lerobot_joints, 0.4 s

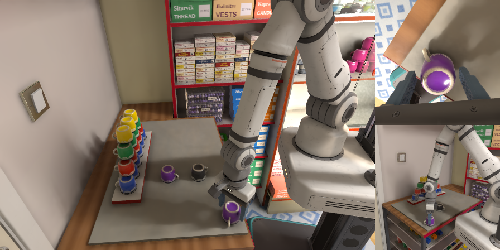R joints -41 33 133 1 14 -18, 343 248 852, 0 0 -100, 85 -53 0, 68. Torso joints 539. Base. Camera 366 706 1441, 20 -83 -53, -98 -21 -4
{"j1.pos": -41.1, "j2.pos": 32.9, "j3.pos": 132.9, "j4.pos": 0.8, "j5.pos": 14.2, "j6.pos": -17.6, "grip.pos": 62, "t1.pos": 538.8, "forward.pos": 0.0, "left.pos": 0.0, "turn_left.pos": 0.0}

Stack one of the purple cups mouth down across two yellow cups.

{"j1.pos": -41.1, "j2.pos": 32.8, "j3.pos": 132.9, "j4.pos": 0.8, "j5.pos": 14.2, "j6.pos": -17.6, "grip.pos": 40, "t1.pos": 538.8, "forward.pos": 0.2, "left.pos": 0.0, "turn_left.pos": 0.0}
